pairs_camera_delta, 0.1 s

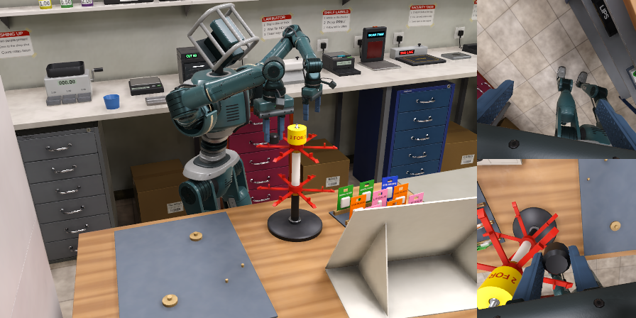R 106 -68 1381, 3 90 43, -93 17 -31, 33. L 317 -197 1970, 3 91 42, -53 37 -76, 110. Base. Camera 907, -3 -91 -42

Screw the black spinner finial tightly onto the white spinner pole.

R: position x=+29 y=-42 z=+15 rotation rx=-0.1 ry=-3.2 rz=-1.5 grip=-33 | L: position x=+0 y=+0 z=+0 | base forward=+0 left=+0 turn_left=+0.0
